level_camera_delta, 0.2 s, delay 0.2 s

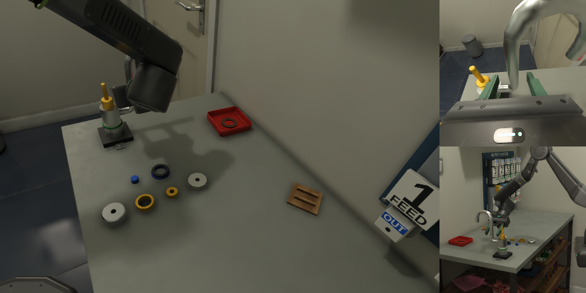R -207 360 598, -44 50 75, 86 0 51, 58. Base. Camera 481, 5 66 75, 100 -7 0

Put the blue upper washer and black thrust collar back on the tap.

R509491485500500500500 B500500500
